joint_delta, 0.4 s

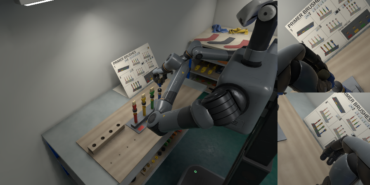R joints -11 64 0 133 54 -63 16, 476 -311 173, 1 0 -100, 94 35 0, 55, tips 16 10 124, 27 82 124, 6 82 124, -13 40 67. L joints 46 15 -58 112 15 -101 67, 492 -95 214, 0 -1 -100, -99 16 0, 7, tips 17 -34 123, 25 -58 124, 6 -57 124, -13 -42 56. Torso joints 751. Camera 38 711 875, 48 -61 -63, -81 -58 -6

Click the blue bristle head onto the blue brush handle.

R500500501500501500500499t500501500i500500500m500500500r500500500 L498520492502517541473493t504473489i499515494m500513493r500500500
